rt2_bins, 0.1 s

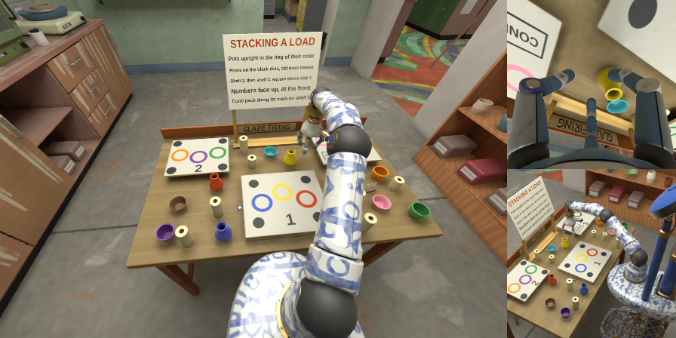R 665 -168 120, 2 0 -100, 0 100 0, 57, tips 0 -37 147, 32 18 147, -31 18 147. Base. Head -6 49. Camera 18 143 738, 66 -7 -75, -10 -99 0

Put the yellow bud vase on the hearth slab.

0 128 128 128 128 128 128 151 128 128 128 128 128 128 128 128 128 128 128 128 128 128
